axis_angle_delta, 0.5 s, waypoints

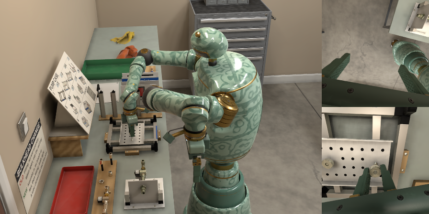R 461 -64 77, 1 0 -100, -24 97 0, 24. L 228 579 386, 0 0 -100, 0 -100 0, 110. Base. Camera 361 1513 1187, -3 -85 -52, -100 5 -3

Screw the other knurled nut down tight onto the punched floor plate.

right position: 0.0 0.0 -0.6; rotation: 0.88 -0.48 -0.07 0.5; gripper: 1.4
left position: 0.0 0.0 0.0
base: 0.0 0.0 0.0
